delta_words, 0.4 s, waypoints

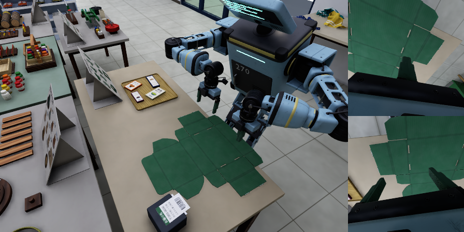R 170 708 854, -7 100 -5, 59 0 -80, 110. L 292 709 619, -6 100 -5, 60 0 -80, 0. Base. Camera 888, 0 68 74, 100 1 0

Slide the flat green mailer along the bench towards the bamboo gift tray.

R right 1 down 40 near 15 cw 1 close 60 L left 12 down 56 away 7 cw 2 B500500500
